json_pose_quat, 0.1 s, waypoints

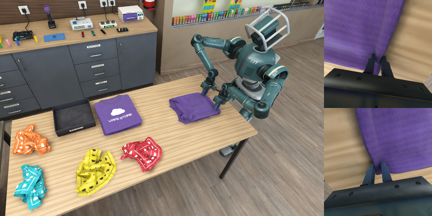R 351 -92 20, 15 -1 -99, 99 0 15, 19. L 355 85 20, 15 -1 -99, -99 0 -15, 18. Base. Camera 1255 848 1102, -33 -61 -72, -90 42 6
{"right": {"position": [0.351, -0.092, 0.020], "rotation": [0.058, 0.705, 0.705, 0.048], "gripper": 0.019}, "left": {"position": [0.355, 0.085, 0.020], "rotation": [0.051, -0.704, 0.706, -0.058], "gripper": 0.018}, "base": [0.000, 0.000, 0.000]}

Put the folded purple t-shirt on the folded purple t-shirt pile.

{"right": {"position": [0.353, -0.092, 0.018], "rotation": [0.049, 0.706, 0.705, 0.043], "gripper": 0.013}, "left": {"position": [0.356, 0.085, 0.018], "rotation": [0.047, -0.705, 0.706, -0.051], "gripper": 0.013}, "base": [-0.001, 0.000, 0.000]}
